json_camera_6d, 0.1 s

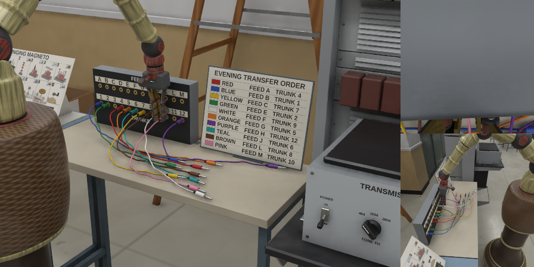R -151 -67 2073, 7 89 45, 85 19 -50, 13. Base. Camera 803, -1 -93 -36
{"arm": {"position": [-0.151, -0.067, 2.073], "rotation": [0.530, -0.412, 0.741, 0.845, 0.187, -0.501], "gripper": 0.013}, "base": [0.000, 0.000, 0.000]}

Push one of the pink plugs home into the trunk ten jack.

{"arm": {"position": [-0.141, -0.076, 2.087], "rotation": [0.528, -0.440, 0.726, 0.845, 0.189, -0.500], "gripper": 0.000}, "base": [0.000, 0.000, 0.000]}
